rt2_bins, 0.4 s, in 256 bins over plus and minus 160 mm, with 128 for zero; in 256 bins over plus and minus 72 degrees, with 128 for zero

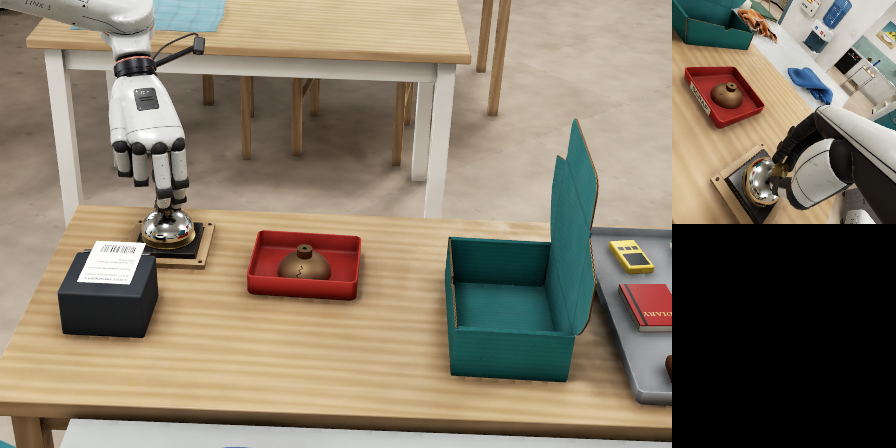R 513 180 97, 0 0 -100, 41 -91 0, 17, tips 20 45 177, 33 84 178, 8 83 178, -14 60 80, -31 59 72. Base. Camera 865 -1222 887, -5 86 -51, 100 7 3

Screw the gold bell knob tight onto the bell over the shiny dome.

0 128 128 128 128 128 45 251 128 128 128 128 128 128 128 128 128 128 128 128 128 128 128 128 128 128
